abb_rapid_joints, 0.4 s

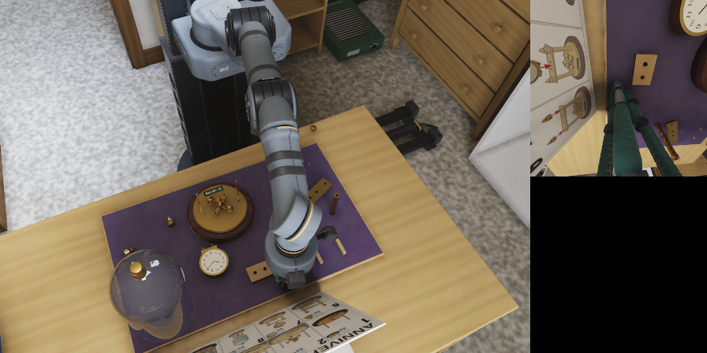R joints -11 26 72 32 -27 90 5, 714 -104 22, 0 -1 -100, -72 -69 1, 16. Torso joints 731. Base. Camera 1005 -293 975, -49 23 -84, 41 91 0
MoveAbsJ [-11.2,26.1,72.4,32.1,-27.1,90.2,4.7], vmax, fine, tool0;
g_MoveTo 16.3;
Set_torso [730.8];
Set_base [0.0,0.0,0.0];

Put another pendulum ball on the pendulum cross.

MoveAbsJ [-16.2,33.0,66.7,35.7,-28.1,92.8,4.6], vmax, fine, tool0;
g_MoveTo 0.3;
